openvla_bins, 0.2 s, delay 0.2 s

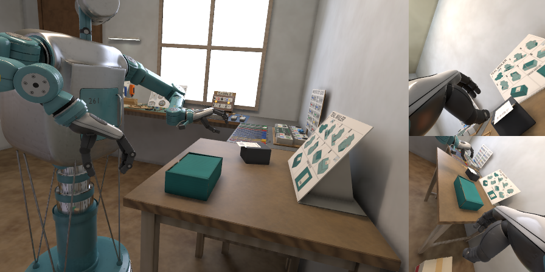R -225 76 545, -4 97 26, 88 -9 47, 52, tips 15 13 124, 21 80 125, 4 80 125. L 78 -45 1060, 77 61 20, -64 76 14, 42, tips 15 -18 124, 21 -75 125, 4 -75 125. Base. Camera 1152, 8 -97 -23

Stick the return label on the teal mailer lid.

128 128 128 128 128 128 138 128 128 128 128 128 128 128 128 128 138 151 134 130 130 117 88 128 123 128 128 130 128 128 128 128 128 128 128
